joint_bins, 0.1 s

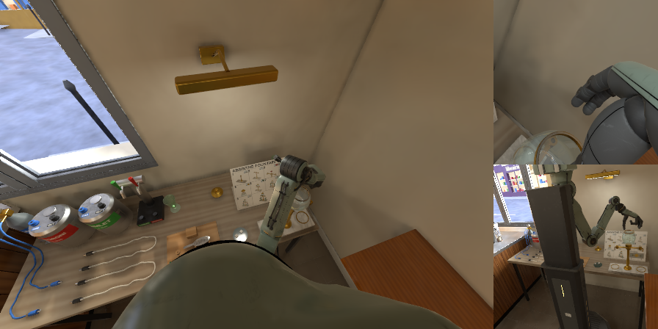R joints 43 15 127 -24 -106 23, 405 -393 421, 1 -6 -100, 17 -98 6, 94, tips 19 -1 149, 31 113 150, 8 113 150, -13 48 79. Torso joints 826. Base. Head -18 50. Camera 103 -24 1042, 61 -20 -77, -31 -95 0

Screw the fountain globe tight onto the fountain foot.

132 128 128 140 127 115 210 128 128 128 128 128 128 128 128 128 128 128 128 128 128 128 128 128 128
